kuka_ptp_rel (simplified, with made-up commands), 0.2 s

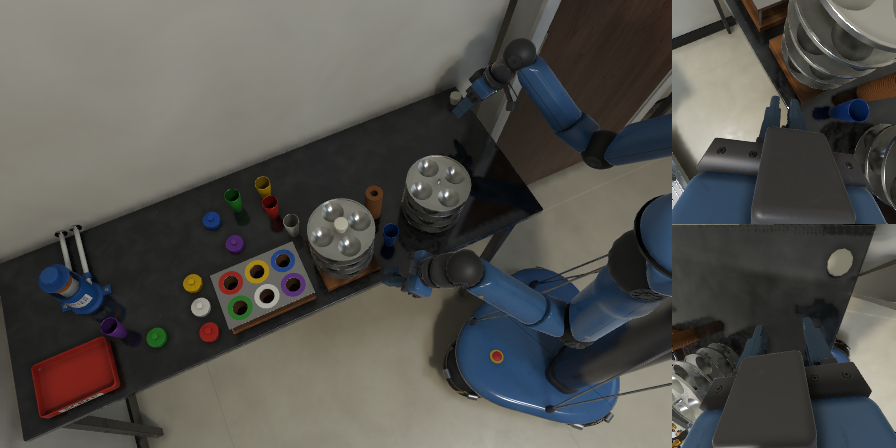R joints -6 25 99 14 -104 16, 614 -105 108, 30 27 -92, -3 -96 -29, 52. L joints 29 -11 136 0 -85 3, 425 404 99, 57 31 -76, 51 -86 4, 14. Torso joints 678. Base. Camera 212 750 1234, 32 -28 -90, -70 -71 -3

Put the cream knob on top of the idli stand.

R: PTP_REL {A1 1.03, A2 5.27, A3 -9.05, A4 -3.27, A5 -1.82, A6 -7.38}
